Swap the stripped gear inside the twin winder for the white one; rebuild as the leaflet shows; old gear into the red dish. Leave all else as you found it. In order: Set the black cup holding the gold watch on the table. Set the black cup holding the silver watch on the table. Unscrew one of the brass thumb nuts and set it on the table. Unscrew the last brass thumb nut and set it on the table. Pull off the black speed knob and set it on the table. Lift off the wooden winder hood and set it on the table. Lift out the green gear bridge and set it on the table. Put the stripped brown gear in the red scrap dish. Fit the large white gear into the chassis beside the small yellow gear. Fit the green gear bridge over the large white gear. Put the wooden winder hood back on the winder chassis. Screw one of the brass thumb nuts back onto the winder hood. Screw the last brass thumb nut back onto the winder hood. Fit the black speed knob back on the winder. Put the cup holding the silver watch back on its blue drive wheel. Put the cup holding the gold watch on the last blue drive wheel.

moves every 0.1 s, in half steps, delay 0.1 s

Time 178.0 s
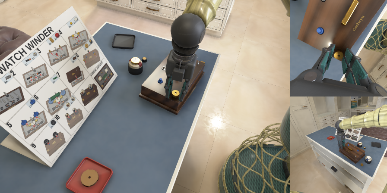C550 R530643376499600499595500469033e597553472

R502500500500432500500e479536525
R500500500500402500500
R498502500500394500500
R500500498500394500500
R502500498500394500500e473550524
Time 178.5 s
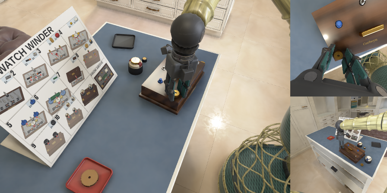C550 R530642376500600498590501543033e592562478

R500502500500394502500
R500502500500394502500
R502500498502394500500
R500500500502394500500e477546515
R498500500500396500500
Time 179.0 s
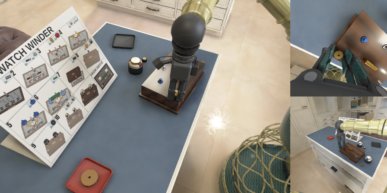C550 R530642376500600499511501599033e586574483

R500500500500394500500
R502500498500394500500
R502500498500394500500e483540508
R498500500500398500500
R500500500500398500500
